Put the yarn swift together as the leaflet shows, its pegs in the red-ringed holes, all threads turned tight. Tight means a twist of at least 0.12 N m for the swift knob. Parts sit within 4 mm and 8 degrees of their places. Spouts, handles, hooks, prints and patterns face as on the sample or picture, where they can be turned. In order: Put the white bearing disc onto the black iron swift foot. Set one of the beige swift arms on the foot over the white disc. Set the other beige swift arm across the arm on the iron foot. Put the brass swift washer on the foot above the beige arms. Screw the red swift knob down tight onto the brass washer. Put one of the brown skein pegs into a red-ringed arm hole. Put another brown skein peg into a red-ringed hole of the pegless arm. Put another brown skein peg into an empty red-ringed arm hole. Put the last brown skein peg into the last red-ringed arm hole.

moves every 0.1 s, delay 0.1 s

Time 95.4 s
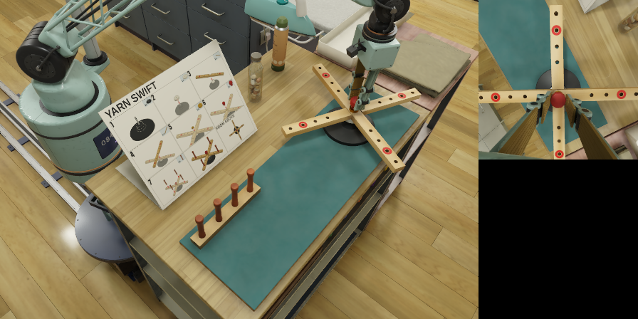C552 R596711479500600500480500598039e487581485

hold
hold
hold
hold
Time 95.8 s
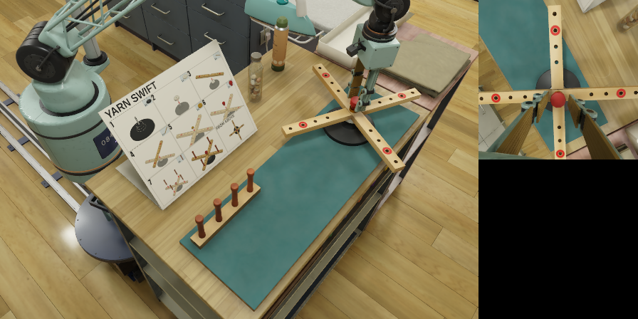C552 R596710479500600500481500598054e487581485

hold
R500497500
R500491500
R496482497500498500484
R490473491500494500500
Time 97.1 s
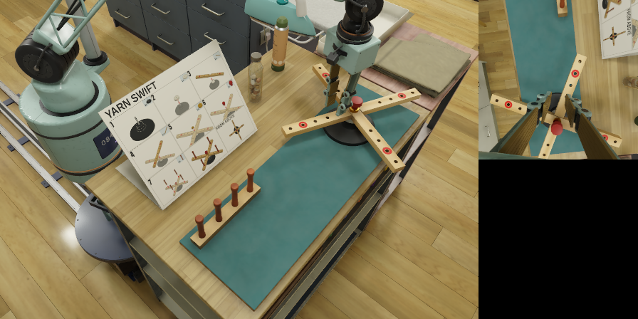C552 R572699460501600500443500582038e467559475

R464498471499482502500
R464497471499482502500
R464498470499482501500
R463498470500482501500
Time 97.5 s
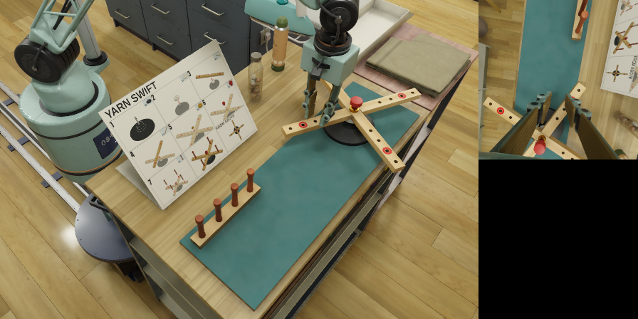C552 R556698447501600500422501563038e457551469

R463497471500482502500
R464498471499482502500
R465498471499482502500
R463498470499482502500
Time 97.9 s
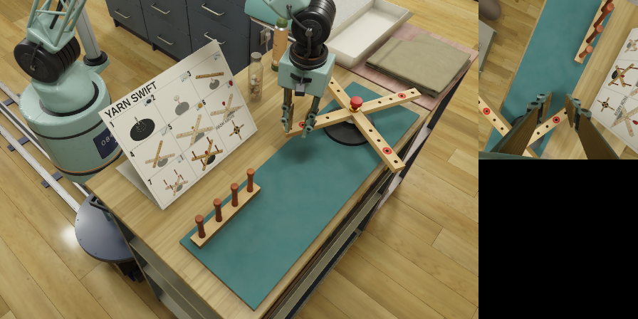C552 R540697434501600501408501539038e446544463

R463498470499482501500
R464498471499482501500
R464497470499482502500
R464498470499482502500
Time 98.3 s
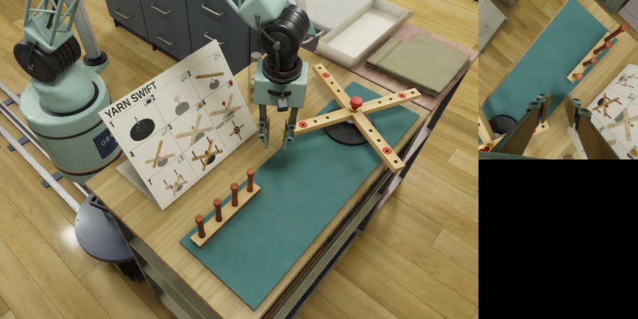C552 R523696421502600501401502512038e436539457

R468501474499484502500
R475506480499487501500
R485511488499491502500
R493511494499495502500
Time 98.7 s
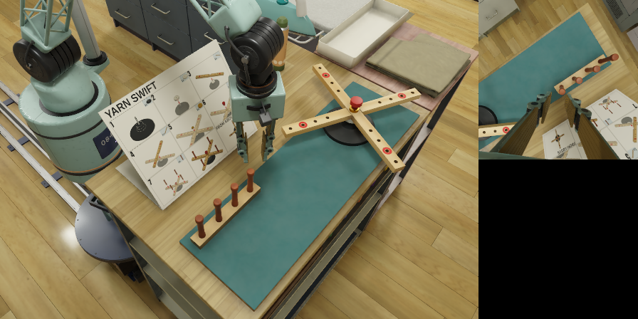C552 R509697410502600501401502487038e429536452

R499508499
R501506501499499501500
hold
hold
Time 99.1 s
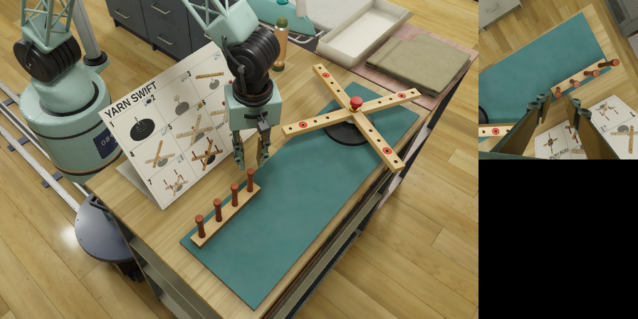C552 R508701409500600500402500482038e430537451

R500500500
hold
hold
R500505499
R500511499
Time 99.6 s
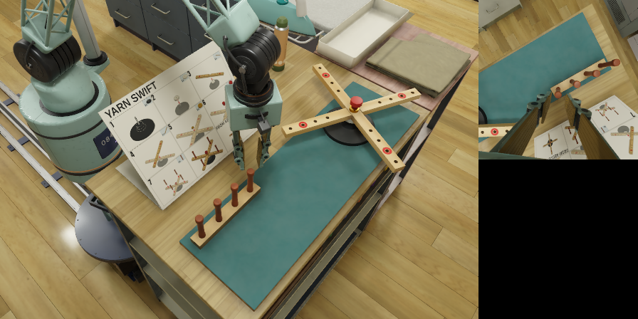C552 R508701409500600500402500482038e431537451

R501518499
R501521499
R500520500
R500516500
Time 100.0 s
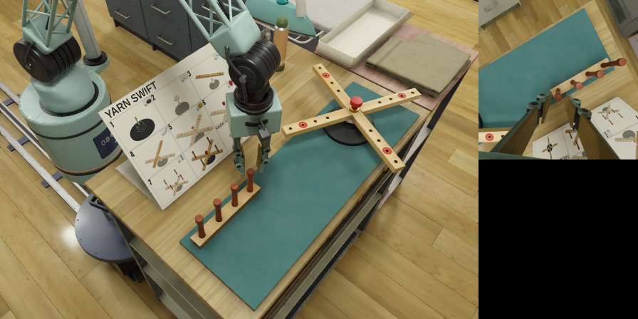C552 R508708408499600500402500482038e435540448

R499509501
R500505500
R500502500
hold
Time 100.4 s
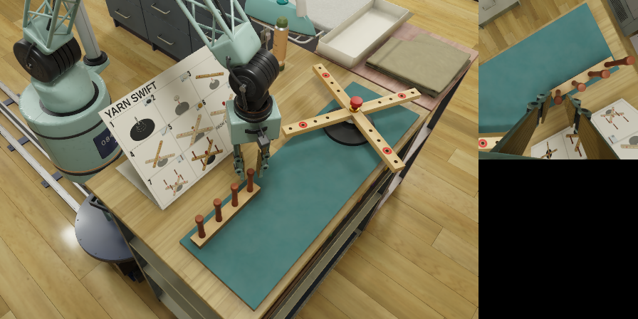C552 R508713409500600500402500482038e437542447

R500500500500500500474
hold
hold
hold
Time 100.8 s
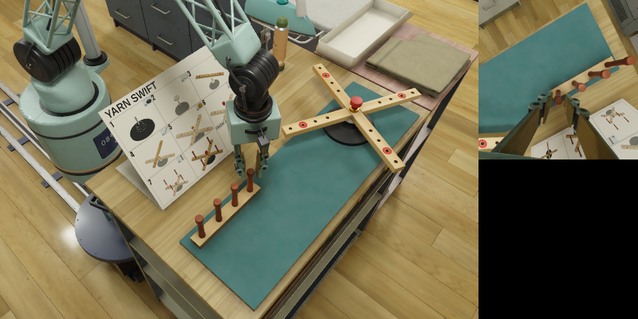C552 R508713409500600500402500482026e437542447

hold
hold
hold
R500500500500500500490
hold
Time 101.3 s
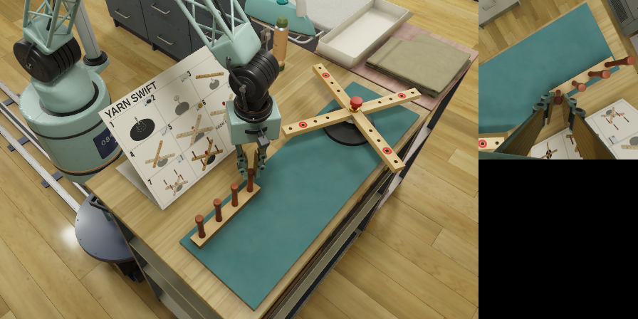C552 R508713408500600500402500482019e437542447

hold
hold
hold
hold
R500493500
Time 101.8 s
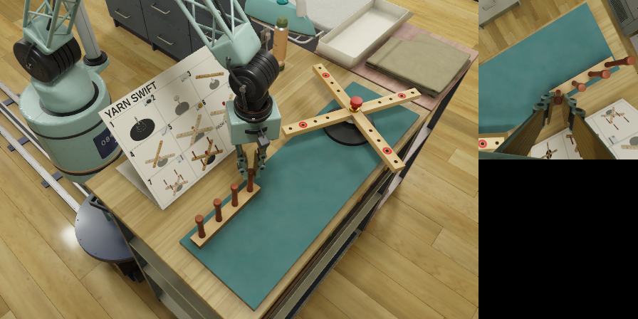C552 R508713408500600500402500482019e437542447

R500485500
R500471502
R503461505500499500500
R508457515500496500500
